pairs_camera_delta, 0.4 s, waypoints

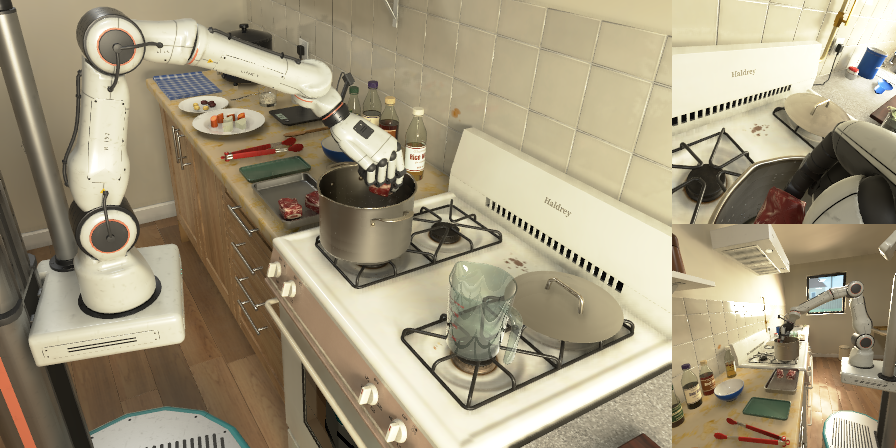R 109 -98 1365, 17 69 70, 81 30 -49, 23, tips 21 36 176, 22 96 178, 9 64 89, -14 61 80, -31 59 72. Base. Camera 793, 0 -86 -51

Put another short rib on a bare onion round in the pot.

position x=+0 y=+55 z=+33 rotation rx=-0.5 ry=+0.3 rz=-0.2 grip=-14 thumb thumb_x=+1 thumb_y=+10 thumb_z=-2 index index_x=+1 index_y=-10 index_z=-2 middle middle_x=+0 middle_y=-1 middle_z=+0 ring ring_x=+0 ring_y=+0 ring_z=+0 little little_x=+1 little_y=+0 little_z=+0 | base forward=+0 left=+0 turn_left=+0.0
